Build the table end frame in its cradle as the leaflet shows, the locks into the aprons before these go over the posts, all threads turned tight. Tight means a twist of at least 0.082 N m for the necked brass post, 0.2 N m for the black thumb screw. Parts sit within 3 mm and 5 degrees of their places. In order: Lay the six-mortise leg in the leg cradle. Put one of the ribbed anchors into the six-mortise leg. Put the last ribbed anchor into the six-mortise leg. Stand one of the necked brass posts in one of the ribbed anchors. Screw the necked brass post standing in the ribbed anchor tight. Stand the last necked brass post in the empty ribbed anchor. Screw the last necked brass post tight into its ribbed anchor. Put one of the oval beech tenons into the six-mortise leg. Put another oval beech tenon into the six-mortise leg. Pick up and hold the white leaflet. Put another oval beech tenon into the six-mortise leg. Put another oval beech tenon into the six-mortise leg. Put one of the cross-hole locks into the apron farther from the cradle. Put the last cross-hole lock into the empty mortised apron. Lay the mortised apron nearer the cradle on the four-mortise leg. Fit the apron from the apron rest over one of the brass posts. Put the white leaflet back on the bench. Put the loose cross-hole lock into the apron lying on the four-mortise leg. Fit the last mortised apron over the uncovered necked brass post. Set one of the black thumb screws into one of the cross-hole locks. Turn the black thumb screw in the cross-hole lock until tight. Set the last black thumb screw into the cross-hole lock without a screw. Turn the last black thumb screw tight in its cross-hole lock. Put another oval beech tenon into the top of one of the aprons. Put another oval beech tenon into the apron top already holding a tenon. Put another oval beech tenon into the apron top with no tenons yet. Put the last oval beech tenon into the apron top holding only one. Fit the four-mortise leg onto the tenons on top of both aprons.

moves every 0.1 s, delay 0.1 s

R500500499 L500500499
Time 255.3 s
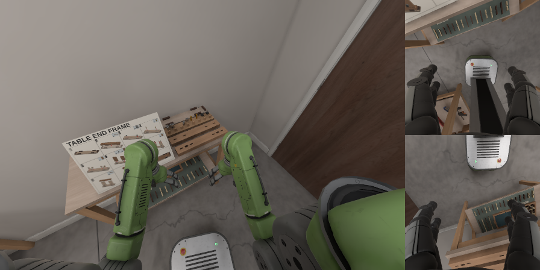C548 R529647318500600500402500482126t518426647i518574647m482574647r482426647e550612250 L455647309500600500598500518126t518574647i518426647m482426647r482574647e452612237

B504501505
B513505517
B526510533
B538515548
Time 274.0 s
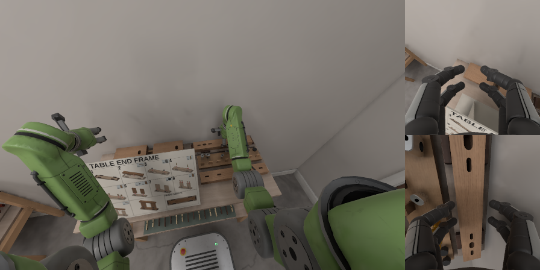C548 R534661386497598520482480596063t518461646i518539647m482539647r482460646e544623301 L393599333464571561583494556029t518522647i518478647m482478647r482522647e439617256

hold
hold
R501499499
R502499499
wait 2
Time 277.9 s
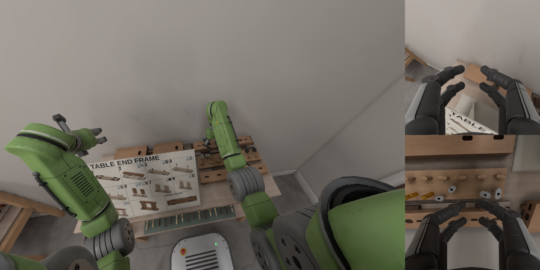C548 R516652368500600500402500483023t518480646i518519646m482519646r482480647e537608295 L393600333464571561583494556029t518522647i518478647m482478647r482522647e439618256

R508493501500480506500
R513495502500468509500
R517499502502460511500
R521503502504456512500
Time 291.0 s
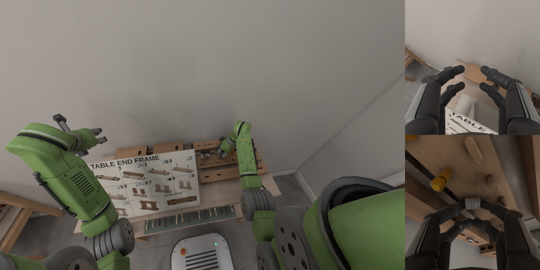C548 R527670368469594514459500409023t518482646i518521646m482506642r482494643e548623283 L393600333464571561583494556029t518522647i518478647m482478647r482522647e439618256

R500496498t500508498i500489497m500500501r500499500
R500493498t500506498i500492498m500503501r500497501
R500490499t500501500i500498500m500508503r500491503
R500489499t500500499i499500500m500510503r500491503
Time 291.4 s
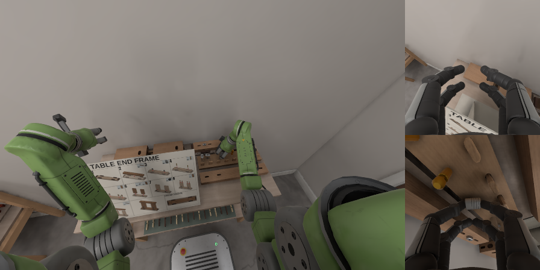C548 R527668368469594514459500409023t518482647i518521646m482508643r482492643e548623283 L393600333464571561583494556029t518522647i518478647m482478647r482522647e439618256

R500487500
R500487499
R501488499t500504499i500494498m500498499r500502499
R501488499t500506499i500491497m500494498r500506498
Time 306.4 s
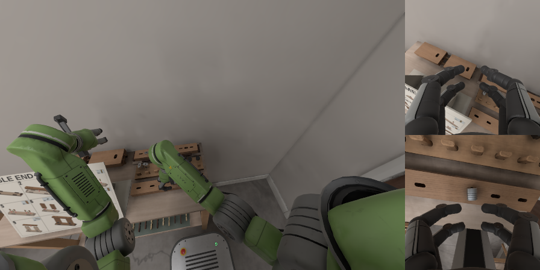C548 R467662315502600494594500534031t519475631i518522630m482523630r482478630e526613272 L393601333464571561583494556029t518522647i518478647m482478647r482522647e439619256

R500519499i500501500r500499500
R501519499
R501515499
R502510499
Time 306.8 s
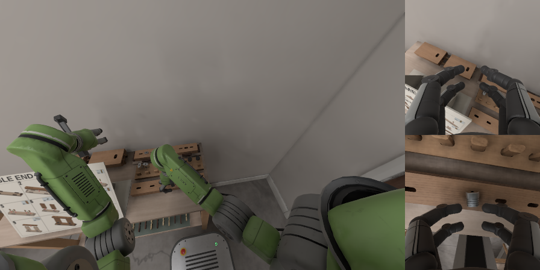C548 R467670315503600493594500533032t519476631i518524631m482524631r482476631e525616272 L394601333464571561583494556029t518522647i518478647m482478647r482522647e439619256

R501505499
hold
hold
hold
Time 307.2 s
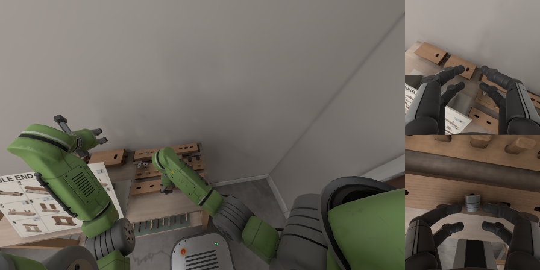C548 R467673315502600493594500533032t519476631i518524631m482524631r482476631e526618272 L393601333464571561583494556029t518522647i518478647m482478647r482522647e439619256

Rt500505500i500495500m500495500r500505500
hold
Rt500505500i500495500m500495500r500505500
Ri500495500m500495500r500505500
Rt500502500i500495500m500495500r500505500
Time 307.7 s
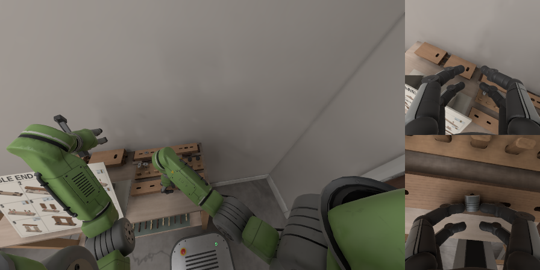C548 R467673315502600493594500533022t519481631i518519631m482519631r482481631e526618272 L393601333464571561583494556029t518522647i518478647m482478647r482522647e439619256

Rt500503500i500499500m500495500r500505500
Rt500498500m500495500r500505500
Rt500498499i500501499m500495500r500505500
Rm500495500r500505500
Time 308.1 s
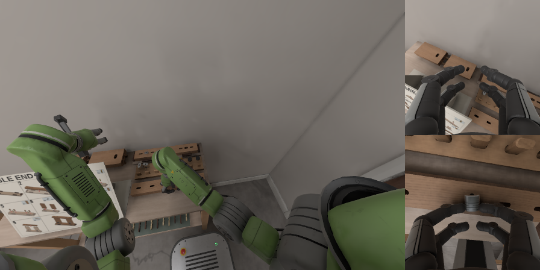C548 R467673315502600493594500533021t519481631i518518631m482513631r482487631e526618272 L393601333464571561583494556029t518522647i518478647m482478647r482522647e439619256

Rm500495500r500505500
Rm500495500r500505500
Rm500495500r500505500
Rt500504500i500498500m500498499r500502499
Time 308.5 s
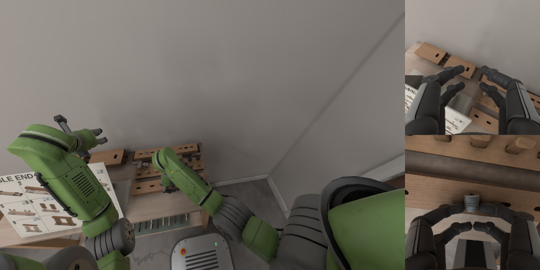C548 R467673315502600493594500533023t519480631i518519630m482508631r482492631e526618272 L393601333464571561583494556029t518522647i518478647m482478647r482522647e439619256

Rt500506499i500494498m500496497r500504497
Rt500506500i500497500m500497499r500503499
Rt500502499i500498499m500498499r500502499
Rt500504498i500495498m500495498r500505498
Rt500505497i500493496m500493496r500507496
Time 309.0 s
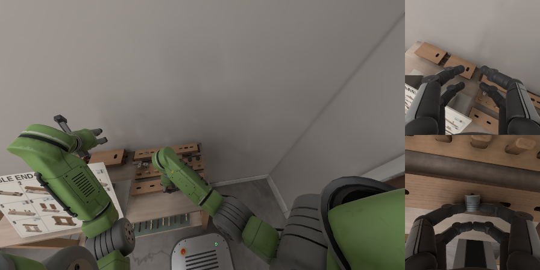C548 R467673315502600493594500533019t519483631i518518630m482506631r482494631e526618272 L394601333464571561583494556029t518522647i518478647m482478647r482522647e439619256

Ri500493497
R501497499i500493497m500493496r500507496
R501495499
R501492499i500493497
R501490499
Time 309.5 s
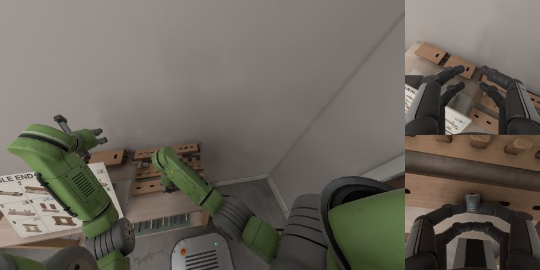C548 R467672315502600493594500533017t519484630i518517630m482506630r482494630e526617272 L393601333464571561583494556029t518522647i518478647m482478647r482522647e439619256

R501488499
R501488499
R501488500
R501491500
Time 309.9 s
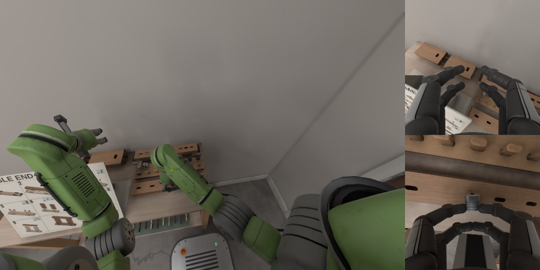C548 R467667315502600493594500533017t519484630i518517630m482506630r482494630e526616272 L393601333464571561583494556029t518522647i518478647m482478647r482522647e439619256

R501494500
hold
R501499499
hold
R501496501500505501500 Lt500498500i500501500m500501500r500499500
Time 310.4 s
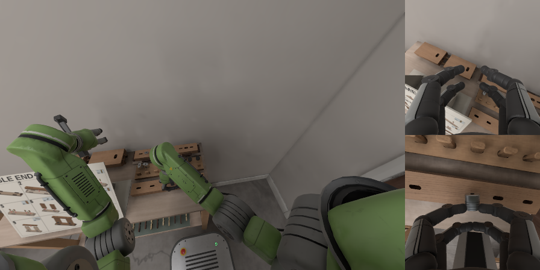C548 R467665315502600493594500533017t519484630i518517630m482506630r482494630e525614272 L393601333464571561583494556029t518522647i518478647m482478647r482522647e439619256

R502487505499516504500 Lt500493497i500509497m500509497r500491497
R502479509498527507500 Lt500498500i500501500m500501500r500499500
R504479513497537509500 Lt500493498i500510497m500510497r500490497
R505481516496542510500 Lt500502501i500498501m500498501r500502501
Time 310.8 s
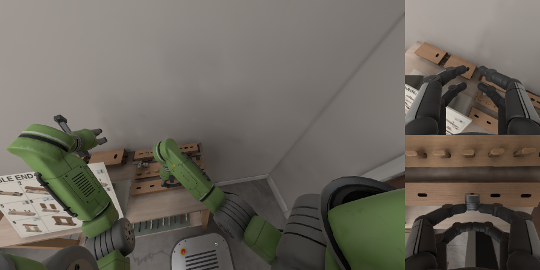C548 R467661317496600492599505513017t519484630i518517630m482506630r482494630e527615273 L394601333464571561583494556019t518517645i518482645m482482645r482517645e439619256

R506483517495544510500 Lr500502501
R507483518494544509500 L505499501499499504500i500496502m500496502
R508482518494544508500 L512497505497497512500
R508480519494544508500 L521499508495495523500
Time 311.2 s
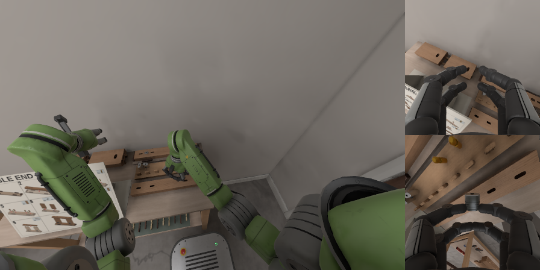C548 R468653324477597493587517453017t519484630i518517630m482506630r482494630e531619274 L394601334463571560583496556022t518519646i518481646m482481646r482519646e440619256

R509479521493544509500 L530507508492495533500
R511479522493544510500 L537516505491498540500
R512478522493544510500 L541519502491502544500
R511477521493543510500 L543519499491506547500
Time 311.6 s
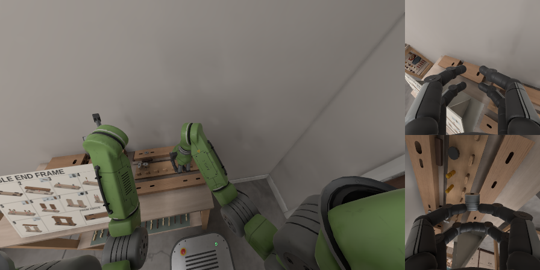C548 R471645334464593503540518410017t519484630i518517630m482506630r482494630e533623276 L404603336433554551573535558023t518519646i518481647m482481647r482519646e450625251

R510477520492543512500 L545520499493509547500
R511478520491543513500 L548523499495511547500
R512479520491542514500 L550526498498514547500
R513480519491542515500 L552529497500517546500
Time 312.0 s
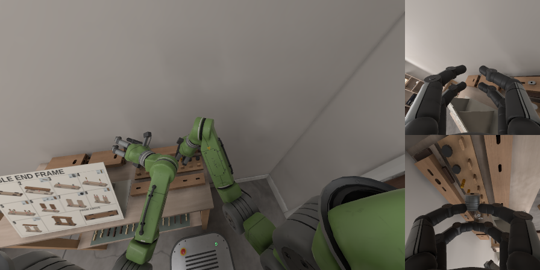C548 R475636343455587518478508403017t519484630i518517630m482506630r482494630e535626278 L421610337417510555540579546023t518519646i518481647m482481647r482520646e452634235

R513482517490541517500 L555529495502520545500
R513483515490541518500 L558526494503522543500
R512484514490540519500 L560523493502523542500
R511484514490539520500 L560520494501522540500
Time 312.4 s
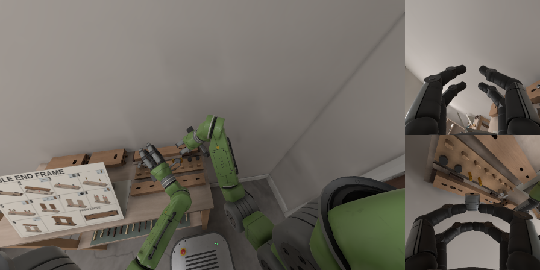C548 R480628351451580534428485432017t519484630i518517630m482506630r482494630e536629279 L445619336444463574496590542023t518519646i518481647m482481647r482520646e445638222

R511485513490538520500 L559518496500519540500
R509487511491534519500 L554514501500515536500
R507490508494526515500 L540508506500509527500
R504493505496516510500 L524502508500505517500
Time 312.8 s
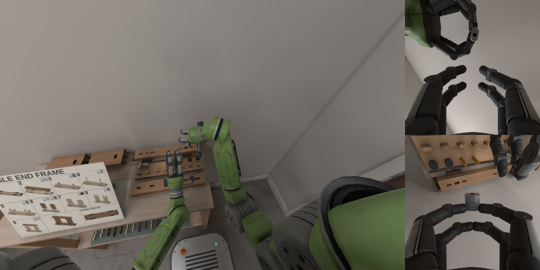C548 R485622358452572549413455481017t519484630i518517630m482506630r482494630e537632279 L471626336491445583461578548023t518519646i518481647m482481647r482520646e443639218

R502496502499508505500 L510499506500502508500
hold
hold
hold
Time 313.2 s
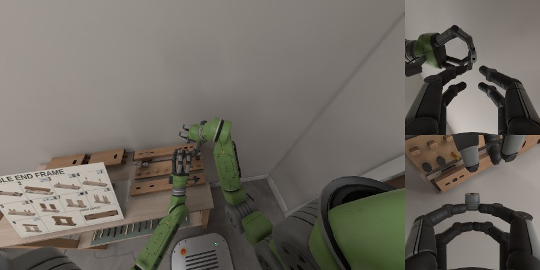C548 R486620359453570555415447495017t519484630i518517630m482506630r482494630e537633278 L477627338503445583451572550023t518519646i518481647m482481647r482520646e444639219

hold
Re499503504 L501498503500500501500e501506500
L502496507
L503493511500501501500
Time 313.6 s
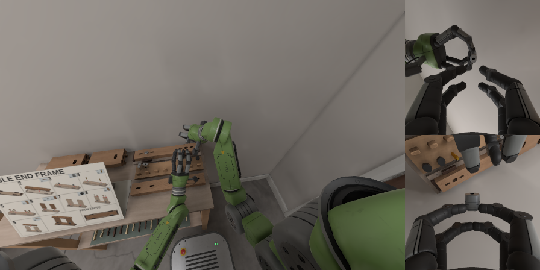C548 R486619359453570555415447495017t519484630i518517630m482506630r482494630e537633278 L477626339504445583451572550023t518519646i518481647m482481647r482520646e445640219

L504491513
L505493514
L505493513
L504494510
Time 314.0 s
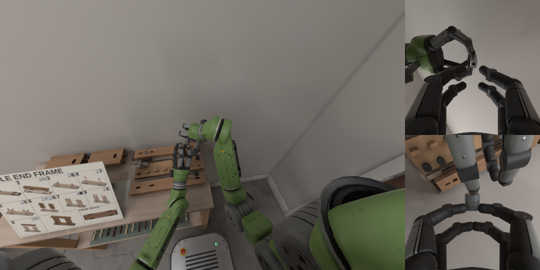C548 R486619359453570555415447495017t519484630i518517630m482506630r482494630e537632279 L479622344505445583451571550023t518519646i518481647m482481647r482520646e447640223

L503496506
L501497503
hold
L500499499
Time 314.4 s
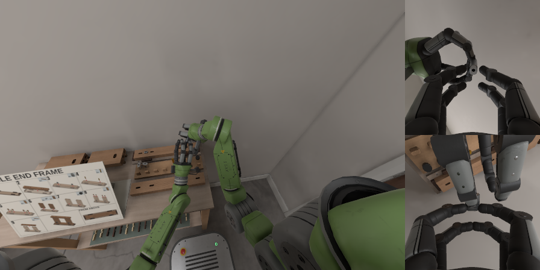C548 R486619359453570555415447495017t519484630i518517630m482506630r482494630e537632279 L480620348505445583451571550023t518519646i518481647m482481647r482520646e448640225

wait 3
Lt500496500i500505500m500505500r500495500
hold
Lt500496500i500505500m500505500r500495500
Lt500496500i500506500m500506500r500495500
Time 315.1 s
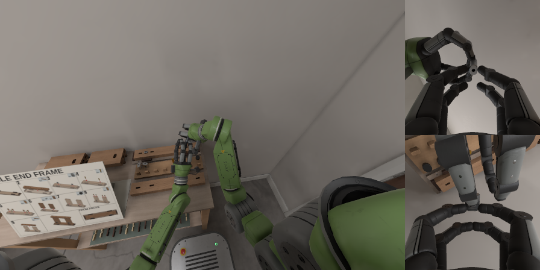C548 R486619359453570555415447495017t519484630i518517630m482506630r482494630e537632279 L480620348505445583451571550016t518516646i518484647m482484647r482516647e448640226

Lt500496500i500505500m500506500r500495500
Lt500501500i500506500m500506500r500495500
Lt500501500i500501499m500506500r500495500
Li500500499m500506500r500495500
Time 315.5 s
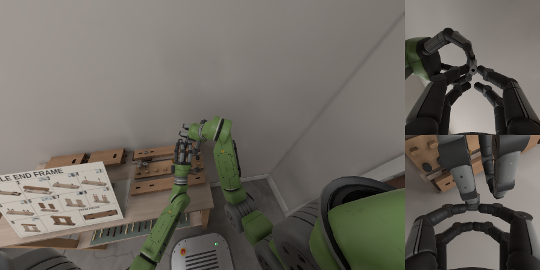C548 R486619359453570555415447495017t519484630i518517630m482506630r482494630e537632279 L480620348505445583451571550012t518515647i518488648m482491647r482511647e448640226

Lr500495500
Lt500494498i500509497m500508497r500493497
Lt500483492i500525487m500522486r500478487
Lt500473485i500538476m500535474r500466475
Lt500471483i500540472m500538470r500463472
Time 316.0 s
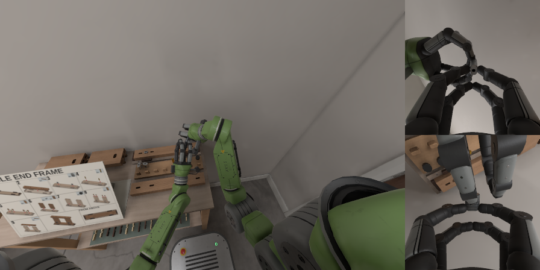C548 R486619359453570555415447495017t519484630i518517630m482506630r482494630e537632279 L480620348505445583451571550009t518514646i518489646m482495647r482506646e448640226

Lt500472484i500539473m500537472
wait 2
Rt500502499i500496499m500496498r500504498
Rt500501500i500499500m500499500r500501500
Rt500499500i500501500m500501500r500499500
